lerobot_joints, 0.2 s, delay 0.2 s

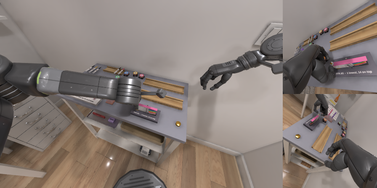R joints 139 80 -118 94 127 -76 -48, 439 -392 151, 1 3 -100, 48 88 4, 17, tips 15 30 125, 24 63 126, 6 63 125, -10 40 66, -22 39 59. L joints 112 16 -99 115 60 -82 96, 450 -41 71, 5 -1 -100, -99 15 -6, 10, tips 18 -29 106, 17 -65 108, 7 -44 73, -10 -40 64, -22 -40 56. Torso joints 209. Base. Head -8 38. Camera 141 -15 447, 70 -11 -71, -14 -99 2
{"right_j1.pos": 139.0, "right_j2.pos": 80.2, "right_j3.pos": -118.1, "right_j4.pos": 94.1, "right_j5.pos": 126.7, "right_j6.pos": -76.2, "right_j7.pos": -48.5, "right_grip.pos": 18, "right_thumb_x.pos": 15.0, "right_thumb_y.pos": 30.4, "right_thumb_z.pos": 124.8, "right_index_x.pos": 24.1, "right_index_y.pos": 62.7, "right_index_z.pos": 125.9, "right_middle_x.pos": 6.4, "right_middle_y.pos": 62.7, "right_middle_z.pos": 125.2, "right_ring_x.pos": -9.6, "right_ring_y.pos": 39.9, "right_ring_z.pos": 65.8, "right_little_x.pos": -21.7, "right_little_y.pos": 38.9, "right_little_z.pos": 59.4, "left_j1.pos": 111.7, "left_j2.pos": 15.6, "left_j3.pos": -98.7, "left_j4.pos": 115.4, "left_j5.pos": 59.9, "left_j6.pos": -81.7, "left_j7.pos": 96.2, "left_grip.pos": 11, "left_thumb_x.pos": 17.6, "left_thumb_y.pos": -29.1, "left_thumb_z.pos": 106.2, "left_index_x.pos": 17.4, "left_index_y.pos": -65.0, "left_index_z.pos": 108.1, "left_middle_x.pos": 6.7, "left_middle_y.pos": -43.8, "left_middle_z.pos": 73.0, "left_ring_x.pos": -9.8, "left_ring_y.pos": -40.1, "left_ring_z.pos": 64.2, "left_little_x.pos": -22.0, "left_little_y.pos": -40.4, "left_little_z.pos": 56.3, "t1.pos": 209.1, "forward.pos": 0.0, "left.pos": 0.0, "turn_left.pos": 0.0, "pan.pos": -8.0, "tilt.pos": 37.9}

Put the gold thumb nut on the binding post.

{"right_j1.pos": 139.3, "right_j2.pos": 80.2, "right_j3.pos": -117.9, "right_j4.pos": 94.1, "right_j5.pos": 126.7, "right_j6.pos": -76.5, "right_j7.pos": -48.3, "right_grip.pos": 18, "right_thumb_x.pos": 15.0, "right_thumb_y.pos": 30.5, "right_thumb_z.pos": 124.8, "right_index_x.pos": 24.1, "right_index_y.pos": 62.6, "right_index_z.pos": 125.9, "right_middle_x.pos": 6.4, "right_middle_y.pos": 62.4, "right_middle_z.pos": 125.2, "right_ring_x.pos": -9.7, "right_ring_y.pos": 39.8, "right_ring_z.pos": 65.7, "right_little_x.pos": -21.5, "right_little_y.pos": 38.9, "right_little_z.pos": 59.4, "left_j1.pos": 115.9, "left_j2.pos": 16.0, "left_j3.pos": -96.0, "left_j4.pos": 114.5, "left_j5.pos": 65.3, "left_j6.pos": -82.5, "left_j7.pos": 93.7, "left_grip.pos": 11, "left_thumb_x.pos": 17.6, "left_thumb_y.pos": -29.4, "left_thumb_z.pos": 106.2, "left_index_x.pos": 17.4, "left_index_y.pos": -65.0, "left_index_z.pos": 108.0, "left_middle_x.pos": 5.7, "left_middle_y.pos": -43.7, "left_middle_z.pos": 73.8, "left_ring_x.pos": -9.9, "left_ring_y.pos": -40.0, "left_ring_z.pos": 65.6, "left_little_x.pos": -21.5, "left_little_y.pos": -40.0, "left_little_z.pos": 58.7, "t1.pos": 207.1, "forward.pos": 0.0, "left.pos": 0.0, "turn_left.pos": 0.0, "pan.pos": -8.0, "tilt.pos": 37.9}
